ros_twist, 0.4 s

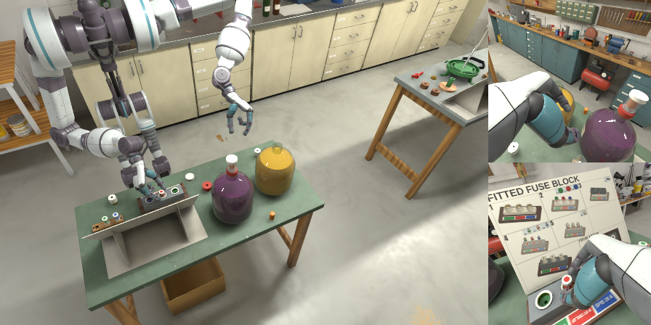R 537 21 82, 41 50 -76, 76 -65 -1, 21, tips 22 30 153, 22 87 155, 9 55 89. L 540 422 305, 53 -41 -74, -62 -78 -1, 23, tips 21 -27 154, 22 -88 155, 8 -54 93. Base. Camera 1442 -16 1185, -60 31 -74, 45 89 1

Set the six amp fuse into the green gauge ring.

right_twist: {linear: {x: 0.000, y: 0.000, z: 0.015}, angular: {x: 0.00, y: 0.00, z: 0.00}}
right_gripper: {position: 0.021}
right_thumb: {thumb_x: 0.000, thumb_y: 0.000, thumb_z: 0.000}
right_index: {index_x: 0.000, index_y: 0.003, index_z: 0.000}
right_middle: {middle_x: 0.000, middle_y: -0.003, middle_z: 0.007}
left_twist: {linear: {x: 0.000, y: 0.000, z: 0.000}, angular: {x: 0.00, y: 0.00, z: 0.00}}
left_gripper: {position: 0.024}
left_thumb: {thumb_x: 0.000, thumb_y: 0.000, thumb_z: 0.000}
left_index: {index_x: 0.000, index_y: 0.000, index_z: 0.000}
left_middle: {middle_x: 0.000, middle_y: 0.000, middle_z: 0.000}
cmd_vel: {linear: {x: 0.000, y: 0.000}, angular: {z: 0.000}}
